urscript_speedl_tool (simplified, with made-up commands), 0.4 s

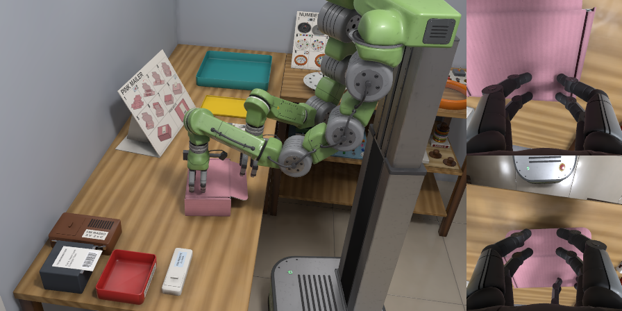R 77 960 1322, -10 100 0, 0 0 -100, 40, tips 18 -28 147, 18 28 146, -18 28 147, -18 -28 147. L -87 979 1255, -3 100 8, 0 8 -100, 39, tips 18 27 145, 18 -28 146, -18 -28 147, -18 28 146. Base. Camera 1070, 2 57 82, 100 -3 0

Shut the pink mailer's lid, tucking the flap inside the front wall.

right: speedl(in_tool([0.006, 0.001, 0.069, 0.01, 0.03, 0.00]), a=5)
right: rq_move(175)
right: set_thumb([0.000, 0.000, 0.000])
right: set_index([0.000, 0.000, 0.000])
right: set_middle([0.000, 0.000, 0.000])
right: set_ring([0.000, 0.000, 0.000])
left: speedl(in_tool([0.000, 0.000, 0.000, 0.00, 0.00, 0.00]), a=5)
left: rq_move(171)
left: set_thumb([0.000, 0.002, 0.003])
left: set_index([0.000, 0.000, 0.000])
left: set_middle([0.000, 0.000, 0.000])
left: set_ring([0.000, 0.000, 0.000])
set_base([0.000, 0.000, 0.000])
